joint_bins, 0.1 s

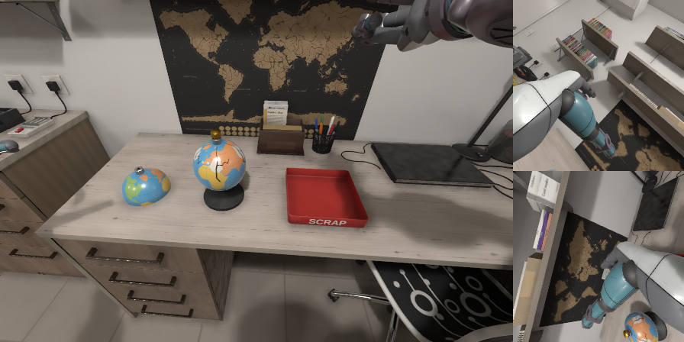R joints 121 68 -53 144 -136 91 0, 645 -239 512, 87 49 -2, 43 -79 -44, 83, tips 21 -14 152, 22 126 154, 8 54 93. L joints 34 36 25 126 66 -26 60, 680 399 359, 64 -76 10, -68 -63 -38, 83, tips 21 14 152, 22 -126 154, 8 -54 93. Torso joints 316. Base. Camera 253 -16 527, 76 -14 -63, -18 -98 0

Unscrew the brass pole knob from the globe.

127 129 129 126 131 125 130 176 128 128 128 128 126 129 128 128 128 128 130 127 127 130 128 126 177 128 128 128 128 130 129 128 128 128 128 128 128 128
